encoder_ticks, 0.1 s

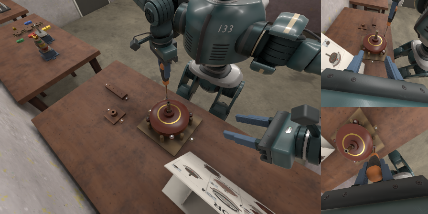R joints 143 25 -113 124 -47 70 104, 289 -62 243, -1 1 -100, -39 -92 0, 29. L joints 105 83 -93 112 -33 73 -70, 369 235 272, -1 -84 -54, -100 6 -7, 54. Torso joints 378. Base. Camera 604 220 623, -39 -41 -82, -64 77 -8
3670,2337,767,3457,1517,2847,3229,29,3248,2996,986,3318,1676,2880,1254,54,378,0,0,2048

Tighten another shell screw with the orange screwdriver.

3694,2328,740,3457,1534,2827,3358,0,3248,2995,986,3317,1676,2880,1255,54,378,0,0,2048
